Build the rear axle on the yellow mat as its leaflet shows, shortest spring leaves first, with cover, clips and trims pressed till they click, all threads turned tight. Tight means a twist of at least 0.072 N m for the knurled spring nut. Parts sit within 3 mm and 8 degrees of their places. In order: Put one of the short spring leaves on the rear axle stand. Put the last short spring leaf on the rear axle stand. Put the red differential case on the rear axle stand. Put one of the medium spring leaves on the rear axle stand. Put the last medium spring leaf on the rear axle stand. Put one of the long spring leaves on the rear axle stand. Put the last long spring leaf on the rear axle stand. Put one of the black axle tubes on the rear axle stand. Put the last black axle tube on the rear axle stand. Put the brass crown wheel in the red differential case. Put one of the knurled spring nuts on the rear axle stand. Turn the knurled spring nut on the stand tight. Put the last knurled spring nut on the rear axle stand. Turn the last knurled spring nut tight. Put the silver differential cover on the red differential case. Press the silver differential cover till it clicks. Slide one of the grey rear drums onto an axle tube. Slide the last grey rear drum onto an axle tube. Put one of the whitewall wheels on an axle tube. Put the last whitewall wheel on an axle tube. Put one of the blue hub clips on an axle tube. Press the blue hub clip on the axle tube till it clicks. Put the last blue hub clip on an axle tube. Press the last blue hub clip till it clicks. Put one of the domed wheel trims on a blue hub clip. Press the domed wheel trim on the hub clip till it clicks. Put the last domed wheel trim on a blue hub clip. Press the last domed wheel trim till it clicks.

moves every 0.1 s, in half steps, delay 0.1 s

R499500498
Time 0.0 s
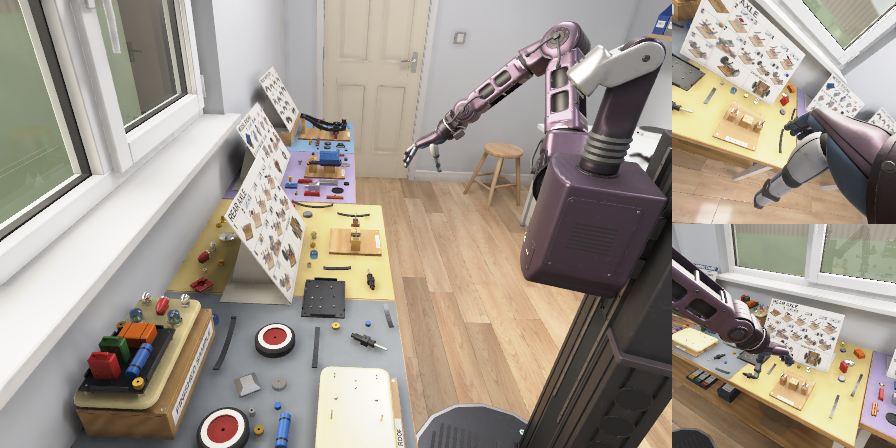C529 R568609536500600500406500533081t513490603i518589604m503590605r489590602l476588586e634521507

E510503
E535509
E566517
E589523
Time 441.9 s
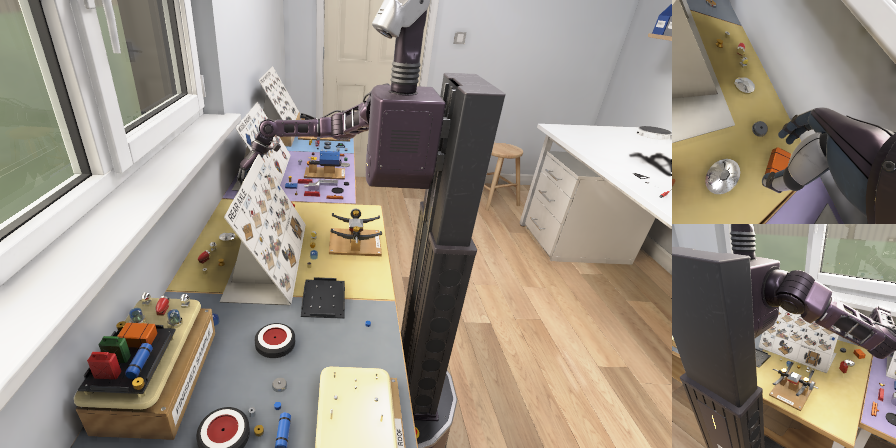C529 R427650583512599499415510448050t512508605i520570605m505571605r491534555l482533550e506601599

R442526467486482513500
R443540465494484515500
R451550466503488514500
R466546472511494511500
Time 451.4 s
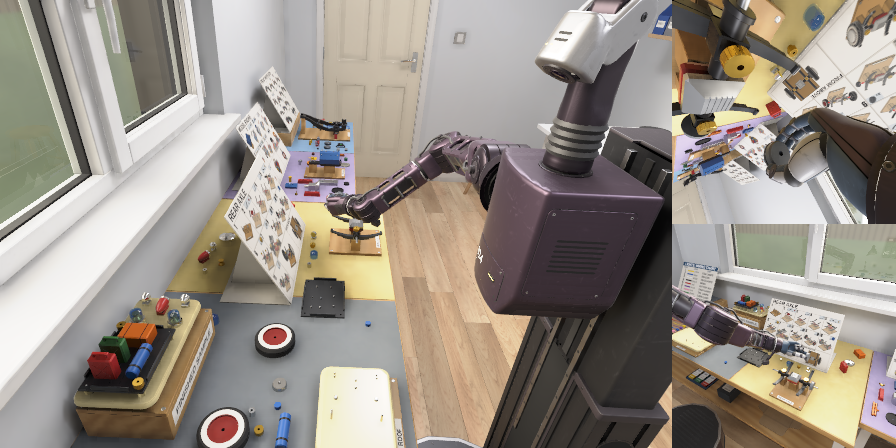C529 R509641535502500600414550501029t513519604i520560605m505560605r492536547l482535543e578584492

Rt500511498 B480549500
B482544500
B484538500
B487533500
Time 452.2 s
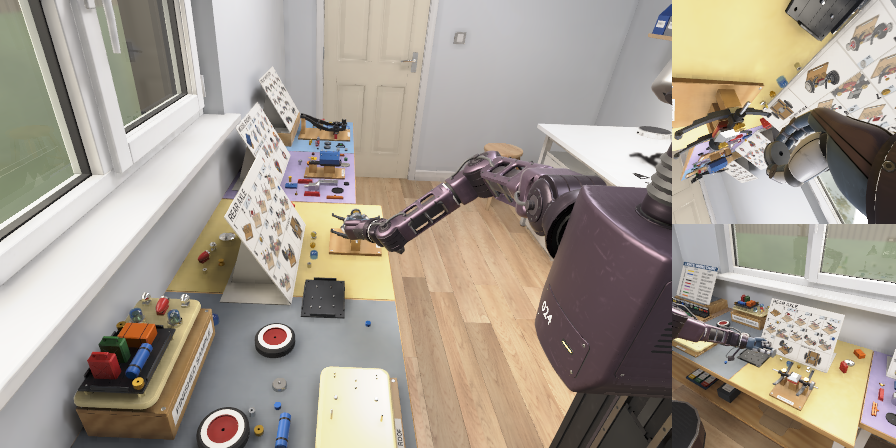C529 R520641505502500600413550502029t513519604i520560605m505560605r492536547l482535543e589584463

hold
hold
hold
hold
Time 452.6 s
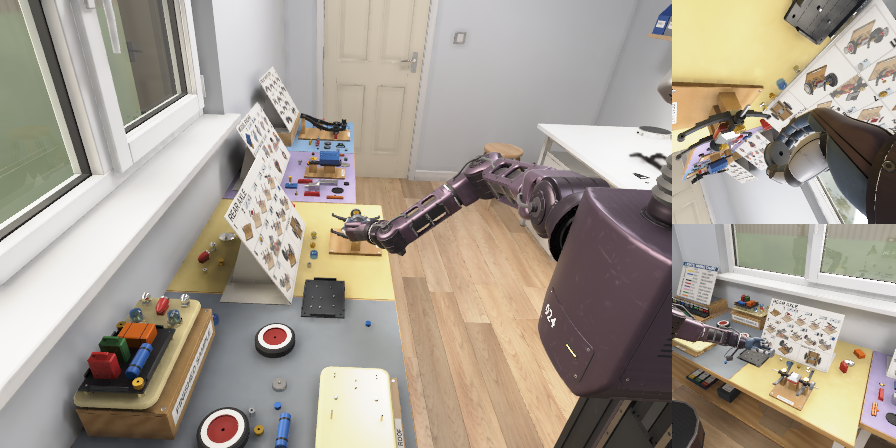C529 R520641505502500600414550501029t513519604i520560605m505560605r492536547l482535543e589584462

hold
Rt499510498
hold
hold
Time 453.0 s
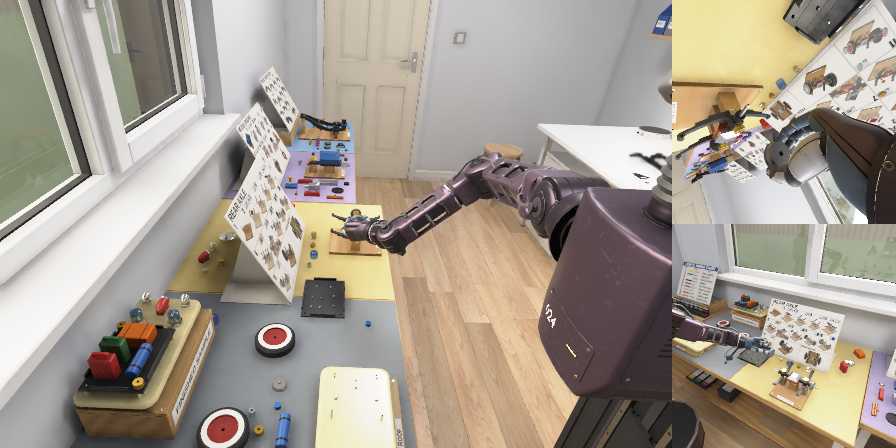C529 R520641505502500600414550501029t512519604i520560605m505560605r492536547l482535543e590584462

R501502498
R499512497e500516500
R499530497e500532500
R501544498e500544500
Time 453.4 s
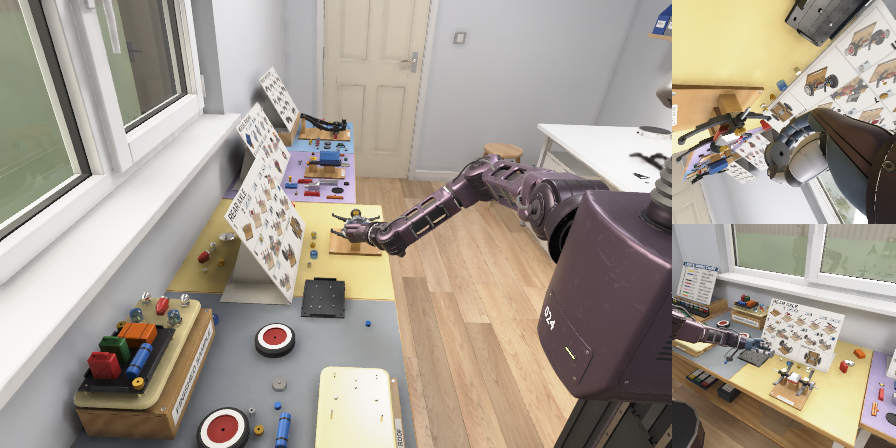C529 R520645505502500600414550501029t512519604i520560605m505560605r492536547l482535543e589588462

R501552498e501552498
R501552498e501554498
R499548497e501550498
R499542497t502510498e500544500
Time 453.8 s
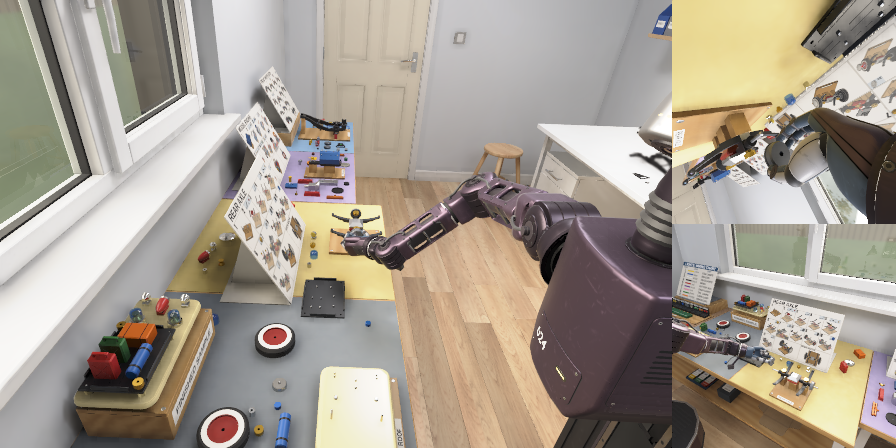C529 R520656505502500600414550501029t512519604i520560605m505560605r492536547l482535543e589599462

R501540498e500542500
R501532498e501534503
R501516498e501520503
Re499506502
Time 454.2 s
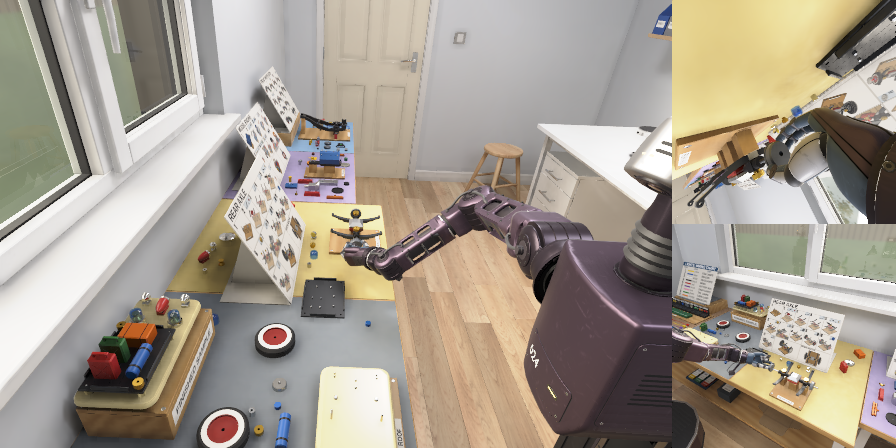C529 R520662505502500600414550501029t513519604i520560605m505560605r492536547l482535543e590605462

hold
hold
hold
hold
R501500498500498500500
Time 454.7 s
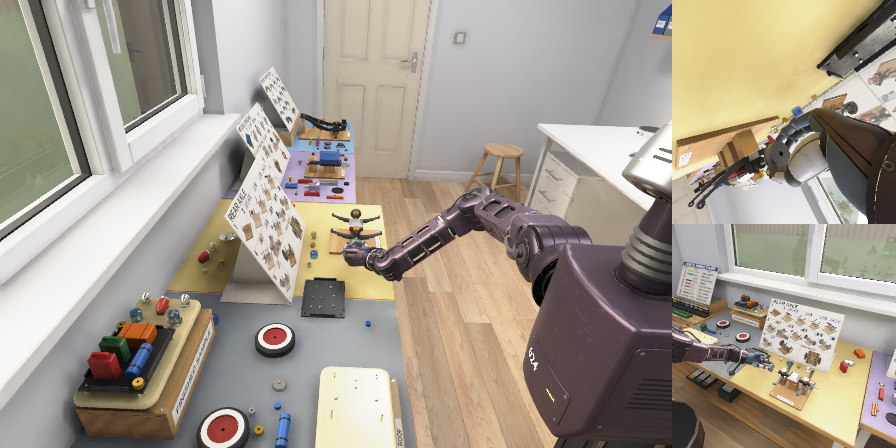C529 R520662505502500600414550501029t513519604i520560605m505560605r492536547l482535543e590605462

R503502497
R504502500500498500500
R503500503
R501498507
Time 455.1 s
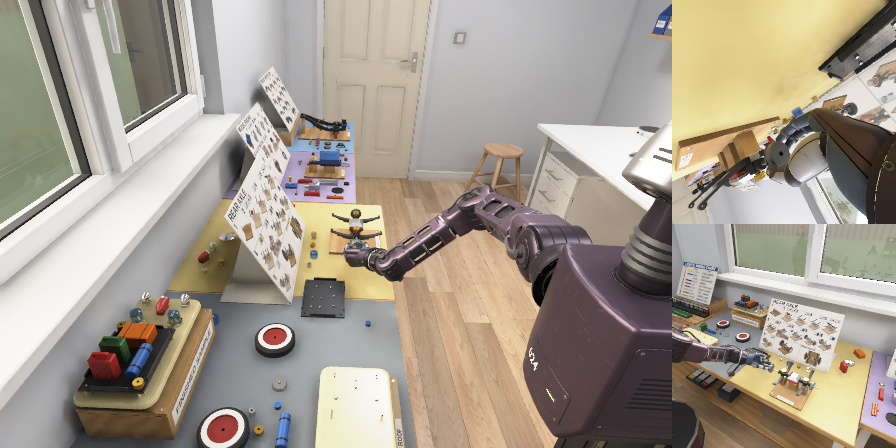C529 R521663505500500600413550500029t513519604i520560605m505560605r492536547l482535543e590605462

R501498509
R500498511
R500500511
R500500511
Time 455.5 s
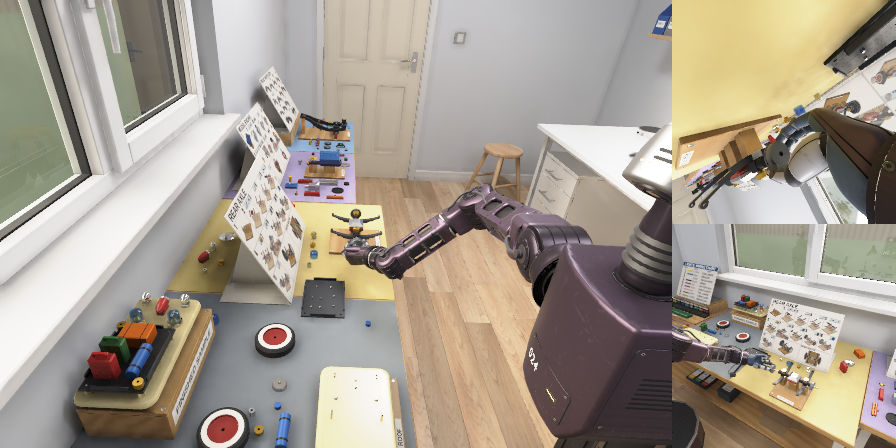C529 R521663507500500600413550500029t512518604i520560605m505560605r492536547l482535543e590605462

R500500511
R500500511
R500500511
R500500511
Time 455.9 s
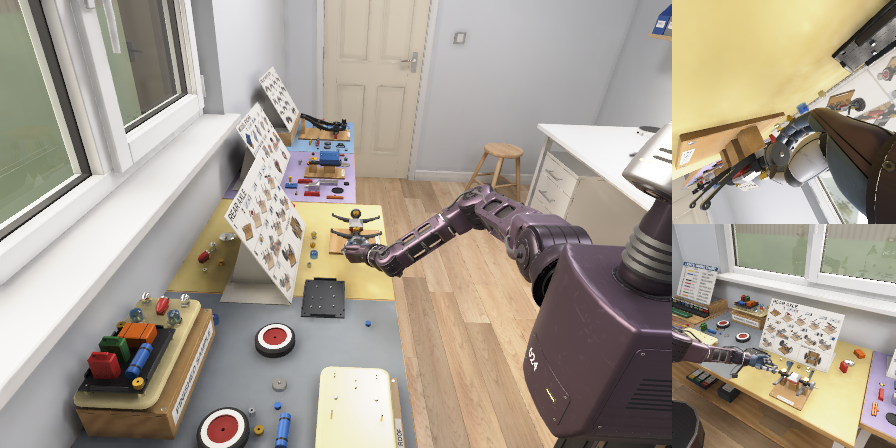C529 R521663510500500600413550500029t512518604i520559605m505560605r492536547l482535543e590605462

R500500511
R501500509
R501500509
R500500511
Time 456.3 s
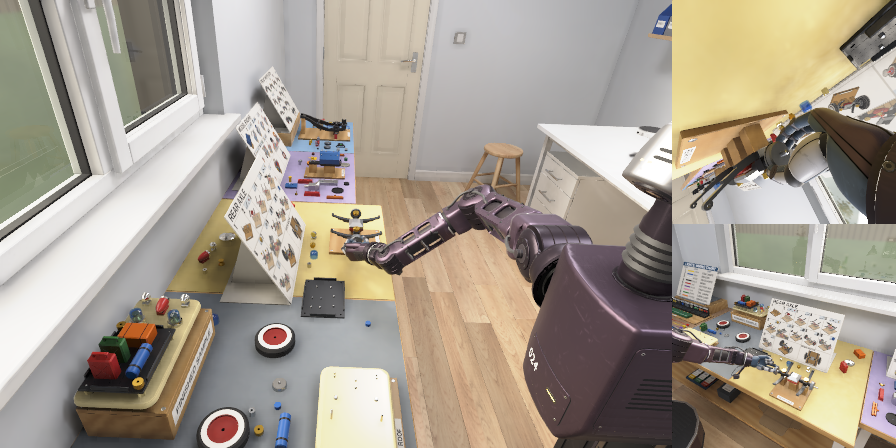C529 R521663512500500600413550500029t512518604i520559605m505560605r492536547l482535543e590605462

R500500511
R501500509
hold
hold
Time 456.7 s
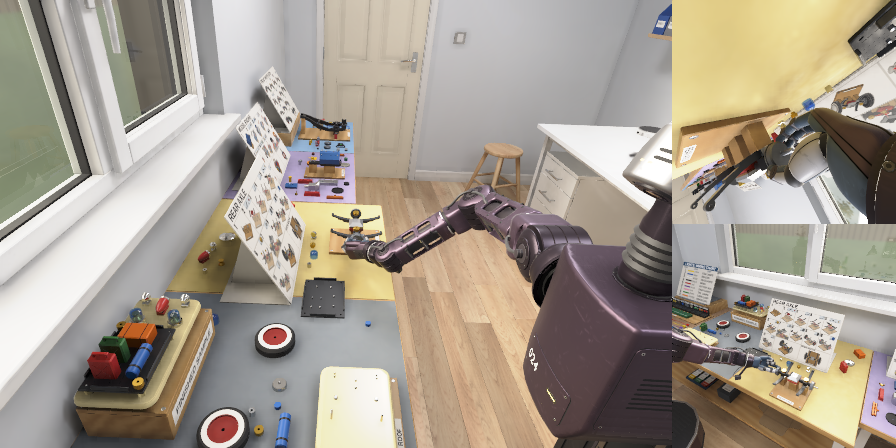C529 R521663514500500600413550500029t512518604i520559605m505560605r492536547l482535543e590605462

R500500500
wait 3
Rt501508499i499496499m500497499
Rt500502500i500499500m500499500
Rt500499500i500501500m500501500
Rt500497500i500504500m500504500
Rt501495500i500506500m500506500
Rt501494500i500507500m500507500r500499504l500500502
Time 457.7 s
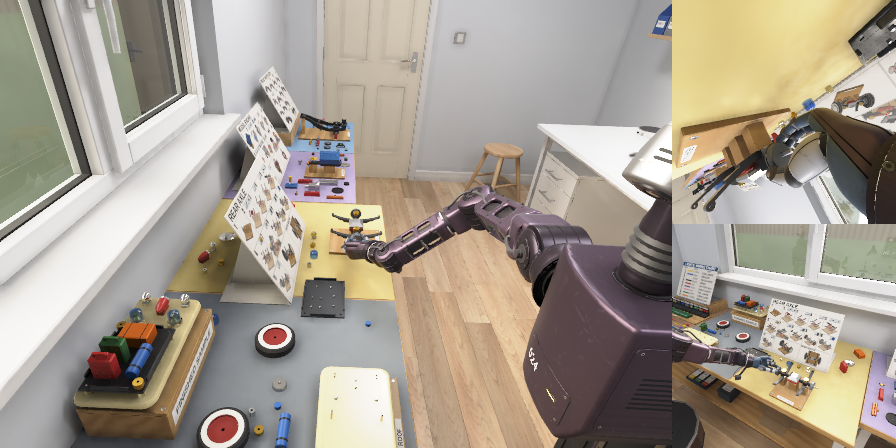C529 R521663514500500600413550500034t511516604i520562605m505562605r492536547l482535543e590605462

R499498497m500504500r500499503l500498504
Rt500498500l501497504
R499498493r500498503l501498504
R500498480r500498503l500500502
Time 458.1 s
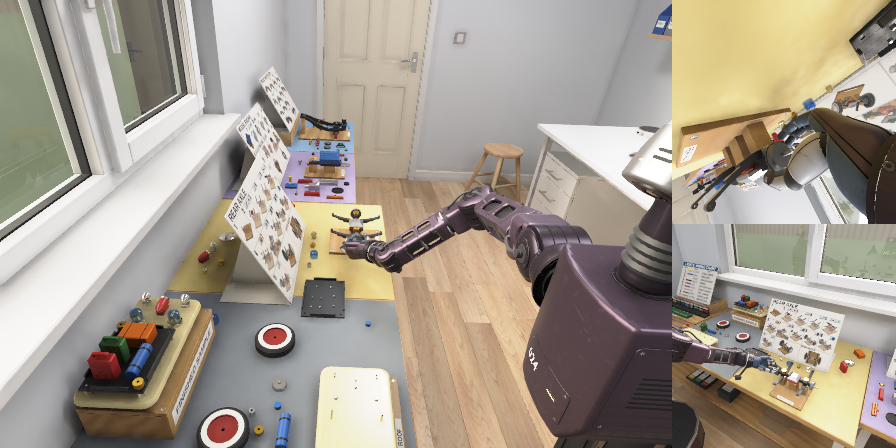C529 R521663514500500600413550500044t512511604i520567605m505568605r492535551l482533547e590605462

R501496466l500500502
R498492454r500500502
R493486449
R490484457500500500500l500500501
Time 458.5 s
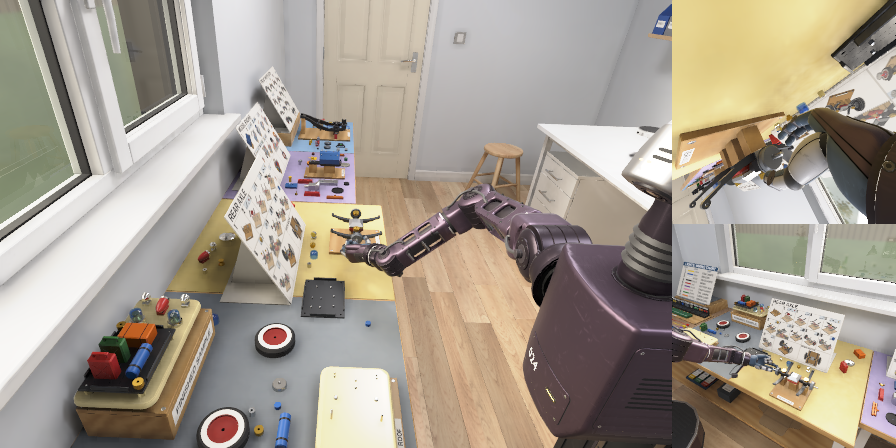C529 R520662506500500600413550500044t512511604i520567605m505568605r492533554l482533549e590604463

R491484470r500501501
R494490484
R498496495
hold
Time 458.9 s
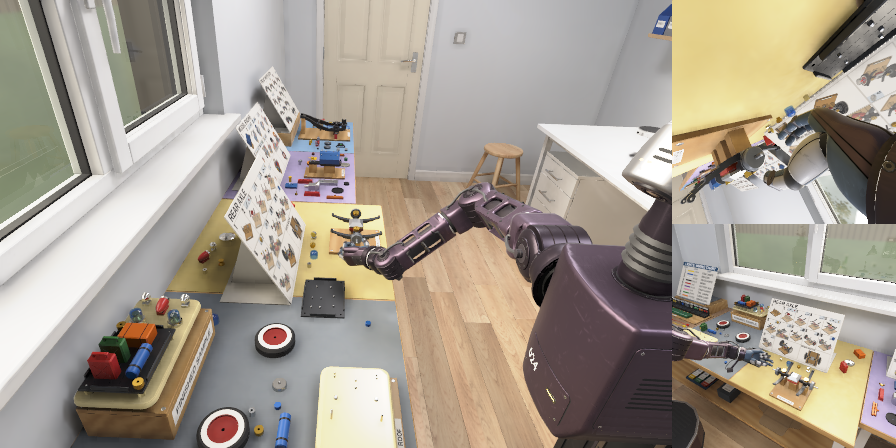C529 R519659501500501600413550500044t512511604i520567605m505568605r492534555l482533550e590603463

hold
hold
hold
R499500497
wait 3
Rt500498500i500503500m501501500
Rt500488500i499515498m500509500r499501505l501500502
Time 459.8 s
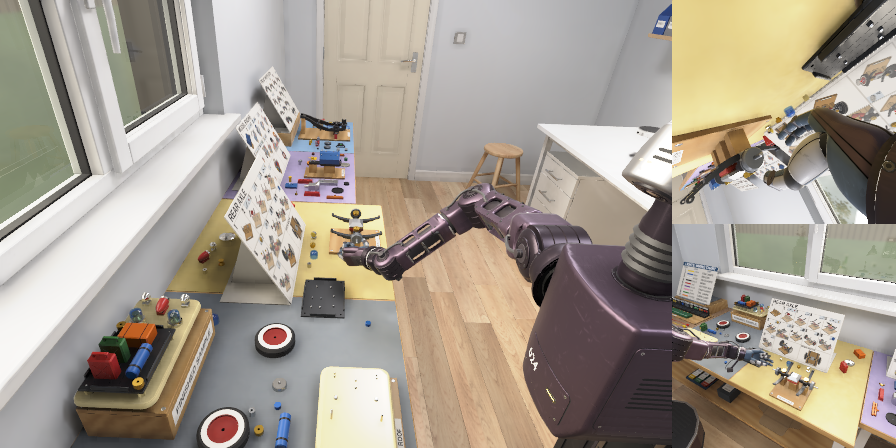C529 R519660501500501600413550500045t512511604i520568605m505568605r492534555l482533550e589604463

Rt499473496i498529493m500521497r498509527l500501515
Rt501464488i498536487m499535490r495540541l497521535
Rt500470485i498527487m498533487r497570528l492555530
Rt500483488i499515490r499563508l493568506
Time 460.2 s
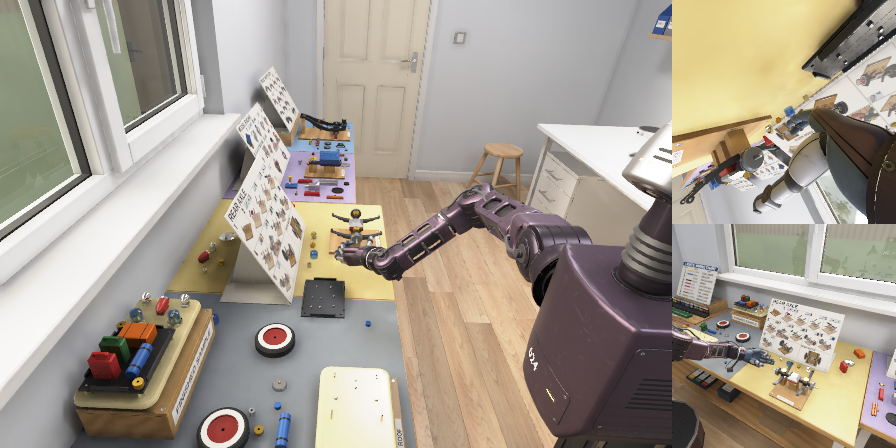C529 R519660501500501600413550500081t513476596i518604594m504601597r488569597l479552585e589604463

Rt500493493m499510493r502536494l494552486
Rm500504497r502515493l499524483
Ri500500501m500500501r501506497l501505495
R495496491492500503500t500504504i500495504m500496504r500499502l502498502
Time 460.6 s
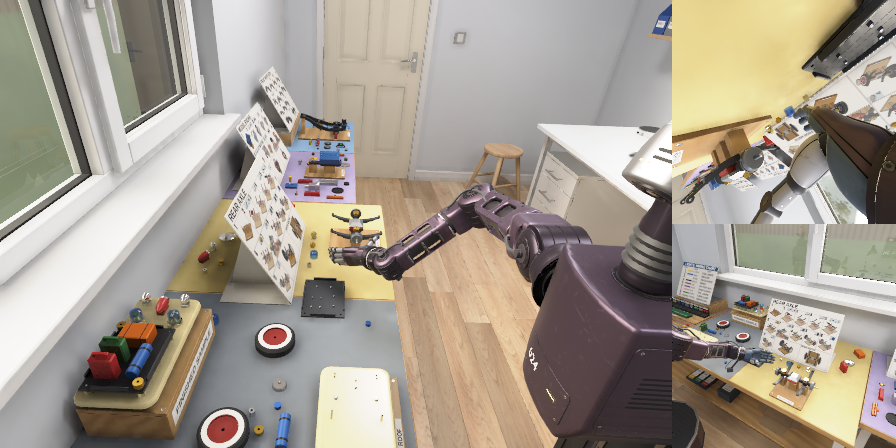C529 R519659501500501600413550500081t512469589i518610590m503610591r490608590l474604571e589604463

R491494479480500511500i500495504m500495504l501498503
R485490463466500518500i500495504m500495504l501498502
R479486448454502526500t500503502m500497502
R471482436445506529500t500501500i500499500m500499500
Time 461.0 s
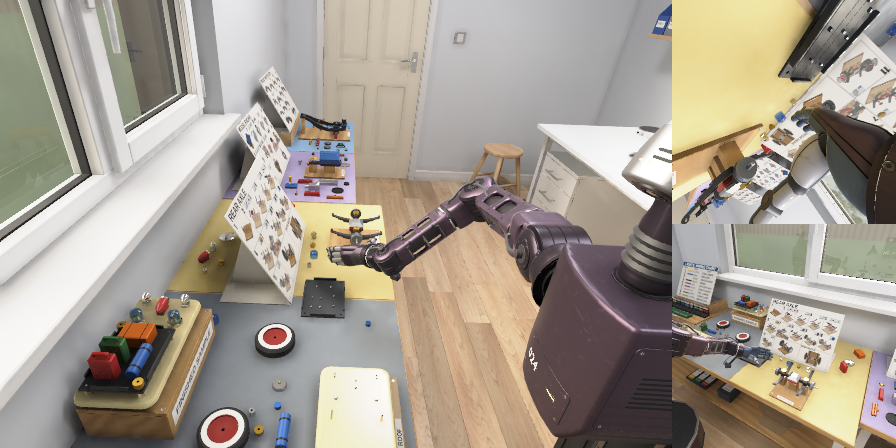C529 R516658494499523597408537490081t512473593i518604595m503605596r489605593l476601575e589597464

R465482429439508526500t500505503i500497502m500498501
R457482421437508521500t500500499i500499500m500499500
R453486415436508519500t500502501i500498502m500498501
R447490410434506513500t500499500i500501500m500501500
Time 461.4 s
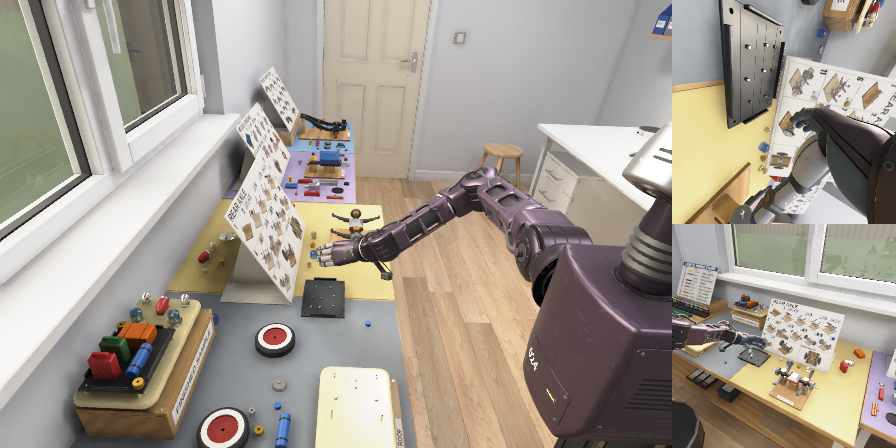C529 R507657477497564577402515485081t512475594i518602595m503603596r489604593l476601575e588594464

R438492405433504509500t500501501i500500501m500500501
R433496402436504503500t500504503i500497501m500499501
R429502401437500500500t500499499i500501499m500501499
R426508402442498498500m500501499
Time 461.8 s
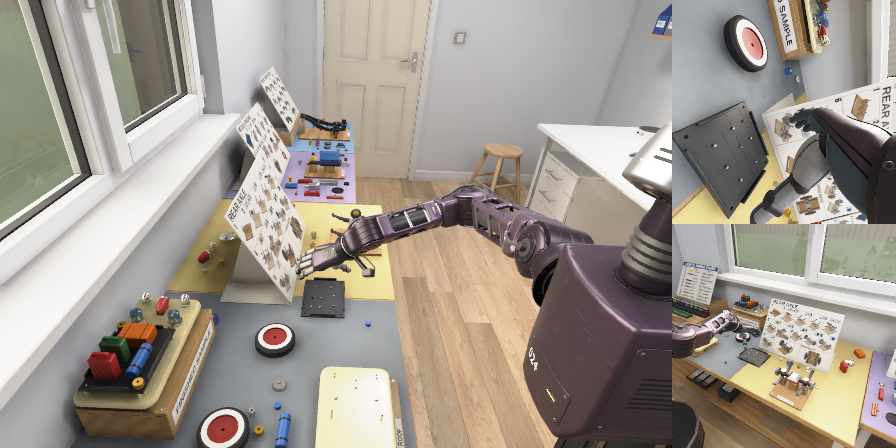C529 R493657456497592540402504483081t512477596i518601596m503603597r489604593l476601575e581608461

R421514404447498497500
R421518410456500497500
R426518419464504498500
R437516432475506498500
